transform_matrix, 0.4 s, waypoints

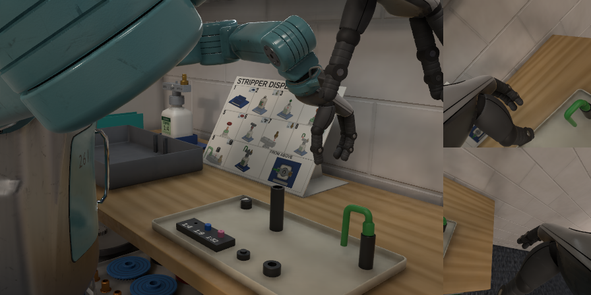R 502 -280 334, 0 0 -100, 100 0 0, 96, tips 15 -12 123, 21 106 124, 4 106 125. L 569 55 179, -1 0 -100, -86 -51 1, 44, tips 15 -18 125, 24 -76 126, 6 -77 125. Base. Camera 293 -714 381, 10 97 -23, 99 -10 1
right matrix: 0.000 1.000 -0.001 0.502 1.000 0.000 -0.002 -0.280 -0.002 -0.001 -1.000 0.334; gripper: 0.096; thumb: 0.015 -0.012 0.123; index: 0.021 0.106 0.124; middle: 0.004 0.106 0.125
left matrix: 0.512 -0.859 -0.008 0.569 -0.859 -0.512 0.002 0.055 -0.006 0.006 -1.000 0.179; gripper: 0.044; thumb: 0.015 -0.018 0.125; index: 0.024 -0.076 0.126; middle: 0.006 -0.077 0.125
base: 0.000 0.000 0.000

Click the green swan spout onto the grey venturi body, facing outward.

right matrix: 0.000 1.000 0.000 0.502 1.000 0.000 0.000 -0.281 0.000 0.000 -1.000 0.334
left matrix: 0.556 -0.831 -0.001 0.608 -0.831 -0.556 -0.003 -0.040 0.002 0.003 -1.000 0.146; thumb: 0.015 -0.017 0.125
